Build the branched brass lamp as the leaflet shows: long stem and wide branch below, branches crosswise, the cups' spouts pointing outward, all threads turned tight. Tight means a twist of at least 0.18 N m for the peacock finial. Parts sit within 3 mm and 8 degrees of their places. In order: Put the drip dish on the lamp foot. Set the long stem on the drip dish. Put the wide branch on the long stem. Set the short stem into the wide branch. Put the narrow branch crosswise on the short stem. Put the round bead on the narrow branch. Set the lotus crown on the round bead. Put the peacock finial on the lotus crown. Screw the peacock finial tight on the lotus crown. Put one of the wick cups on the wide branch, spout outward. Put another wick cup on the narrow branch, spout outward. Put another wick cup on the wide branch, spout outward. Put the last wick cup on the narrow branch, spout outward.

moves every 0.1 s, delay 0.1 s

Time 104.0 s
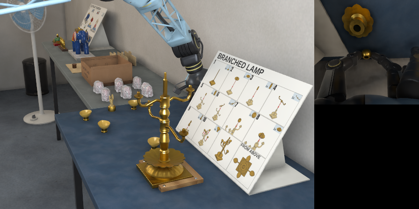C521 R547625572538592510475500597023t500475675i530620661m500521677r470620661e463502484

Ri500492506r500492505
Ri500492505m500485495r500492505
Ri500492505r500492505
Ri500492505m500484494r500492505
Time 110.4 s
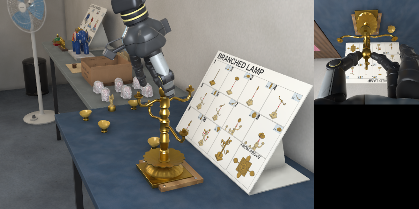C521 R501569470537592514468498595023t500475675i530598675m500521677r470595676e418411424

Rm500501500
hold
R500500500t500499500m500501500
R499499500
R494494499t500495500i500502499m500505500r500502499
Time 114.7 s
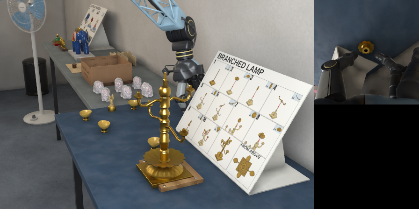C521 R529618563518597487561500579047t500464676i530625656m500533678r470624657e453493495

R500510500t500511500m500489500
R500508500t500511500m500489500
Rt500502500i500499501m500496499r500499501
R500501500t500505498i500494505m500491496r500495504
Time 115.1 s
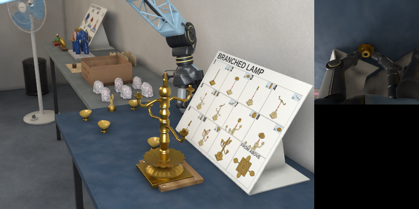C521 R529623563518597486561500579022t500476676i530625656m500521678r470624657e453496496

Rt500509497i500493506m500485494r500493506
R500501500t500510496i500492506m500485494r500492506
Rt500511496i500492506m500485495r500492506
Rt500509497i500492506m500488496r500492506
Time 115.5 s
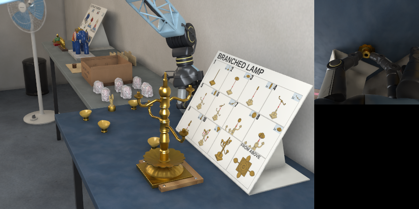C521 R529623563518597486561500579017t500477675i530618662m500518676r470618662e453497496

Rt500507498i500492505m500489497r500492505
Rt500506498i500492505m500491497r500492505
Rt500503499i500492505m500494498r500492505
Rt500505499i500492505m500492497r500492505
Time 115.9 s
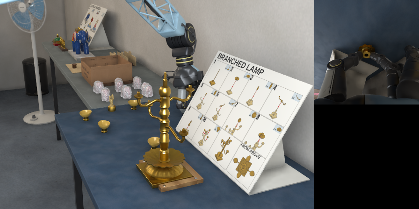C521 R529623563518597486561500579018t500478675i530608669m500519677r470608669e453497496

R500499500t500507498i500492505m500489496r500492504
R499493500t500505499i500492504m500491497r500492504
R498484500t500504499m500493498r500493503
R493472501500499500500r500496502
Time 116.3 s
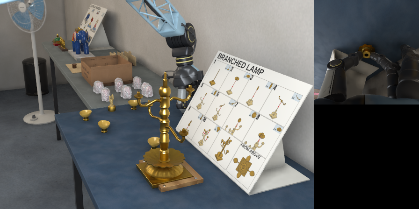C521 R529622563518597486561500579018t500478675i530599675m500519677r470598674e453496496

R486464500499497500500t500504499i500498501m500494498
R479458498499494500500t500505498m500492497
R473456493499492501500t500506498m500490497
R474456484499490501500t500508498m500488496
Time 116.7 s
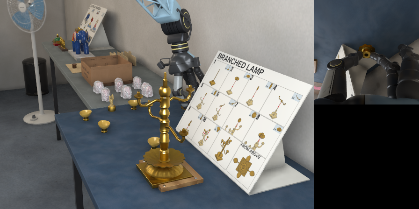C521 R524609563519597487557500582018t500478675i530595676m500519677r470594676e449482494

R478459474499489501500t500509497m500486495e491447472
R485462464499489501500t500510496m500485494
R490465458499489502500t500510496m500484493
R493467455499489502500t500511496m500483493
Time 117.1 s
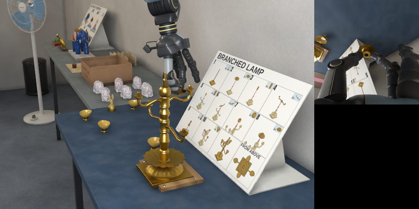C521 R514592554520597489544501590017t500478675i530595676m500518677r470594676e445460483

R494469454499489502500
R495469453499489502500
R495469453500489502500
R493469454500489502500
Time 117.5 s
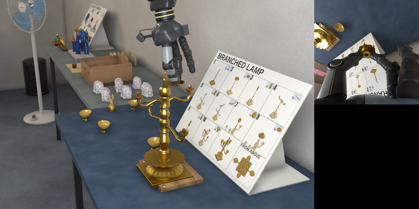C521 R512579536521598492529502596017t500478675i530595676m500518677r470594676e441442467

R493469454499489501500
R493469454499489501500
R493470453499489501500
R493470453499489501500
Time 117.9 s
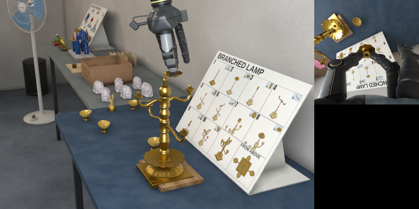C521 R508567517521598495513502599017t500478675i530595676m500518677r470594676e435428451

R494471453499488501500
R494472453499488501500
R495474450499489501500
R494477449499489500500
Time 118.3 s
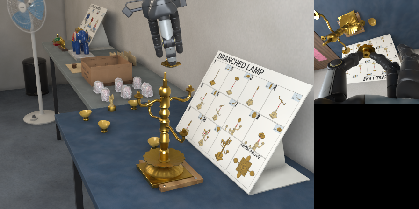C521 R505555498521598498496503600017t500478675i530595676m500518677r470594676e425417434

R494482450500489500500
R494489454500490501500e481487470
R495496461499492501500e487491476
R496504474499495500500
